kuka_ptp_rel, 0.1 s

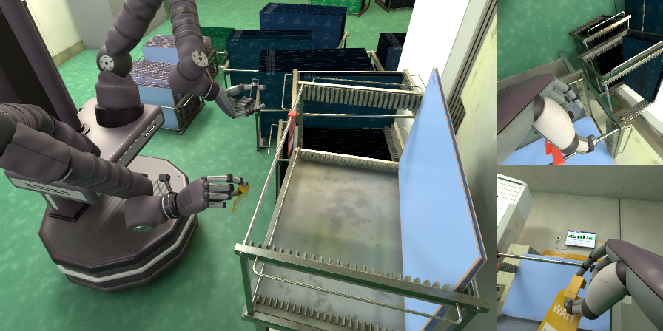R joints 36 43 23 135 -43 -85 -5, 621 -171 660, 79 53 -30, 45 -17 88, 26, tips 16 12 140, 15 67 140, 7 38 66, -9 36 58, -23 36 52. L joints 10 30 38 122 74 -68 113, 581 183 704, 91 41 -1, 5 -9 99, 34, tips 15 -7 140, 16 -77 141, 7 -35 79, -9 -32 70, -22 -31 63. Torso joints 205. Camera 835 -683 1234, -25 70 -67, 96 29 -6

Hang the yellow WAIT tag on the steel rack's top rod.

R: PTP_REL {A1 -0.45, A2 -0.87, A3 -0.81, A4 -1.66, A5 -4.27, A6 0.80, A7 0.18}
R: GRIP(10.7)
L: GRIP(34.3)
